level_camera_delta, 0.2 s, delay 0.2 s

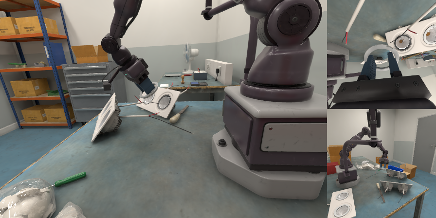R -66 112 565, 47 82 31, -51 -4 86, 32. Camera 272, -2 33 94, 100 5 0

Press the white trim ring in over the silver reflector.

R507526594509488481503
